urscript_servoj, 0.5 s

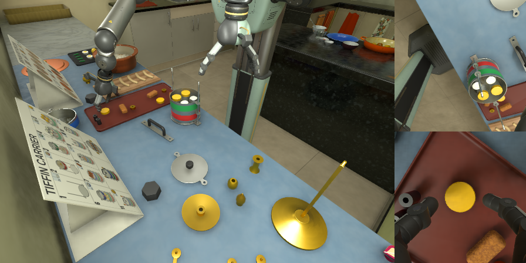R joints 85 15 -123 52 -62 -4 -82, 696 -272 909, 20 -28 -94, -82 -57 0, 50, tips 0 -35 145, 23 102 129, 0 33 147, -23 98 133. L joints 136 45 -126 123 -72 25 -53, 449 244 1182, -1 0 -100, 83 -56 0, 126, tips 0 86 139, 23 -84 140, 0 -84 140, -23 -84 140. Torso joints 864. Base. Camera 937 600 1456, -53 -53 -67, -72 69 2
servoj([1.4898, 0.2636, -2.1472, 0.9134, -1.0810, -0.0667, -1.4245]) # right
rq_move(154) # right
set_thumb([0.000, -0.035, 0.145]) # right
set_index([0.023, 0.102, 0.129]) # right
set_middle([0.000, 0.033, 0.147]) # right
set_ring([-0.023, 0.098, 0.133]) # right
servoj([2.3651, 0.7936, -2.2075, 2.1439, -1.2586, 0.4311, -0.9182]) # left
rq_move(0) # left
set_thumb([0.000, 0.086, 0.139]) # left
set_index([0.023, -0.084, 0.140]) # left
set_middle([0.000, -0.084, 0.140]) # left
set_ring([-0.023, -0.084, 0.140]) # left
set_torso([0.864])
set_base([0.000, 0.000, 0.0000])

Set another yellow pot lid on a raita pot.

servoj([1.4315, 0.2418, -2.1610, 0.8428, -1.0250, -0.0612, -1.4507]) # right
rq_move(149) # right
set_thumb([0.000, -0.036, 0.145]) # right
set_middle([0.000, 0.034, 0.147]) # right
set_ring([-0.023, 0.101, 0.130]) # right
servoj([2.3645, 0.7925, -2.2074, 2.1428, -1.2583, 0.4313, -0.9182]) # left
set_thumb([0.000, 0.086, 0.138]) # left
set_index([0.023, -0.085, 0.140]) # left
